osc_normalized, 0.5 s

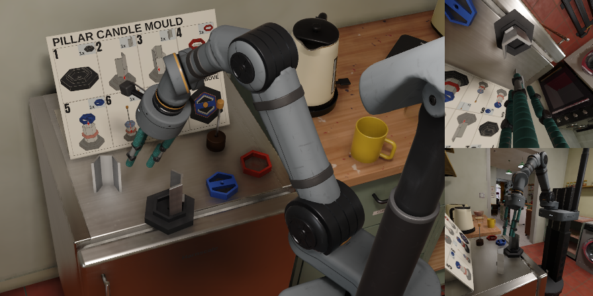R 621 265 152, 27 22 -94, -96 18 -23, 37. Camera -417 566 1242, 64 -31 -70, -38 -92 6

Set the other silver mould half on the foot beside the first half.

[0.208, 0.181, -0.102, -0.106, -0.159, -0.223, 0.41]
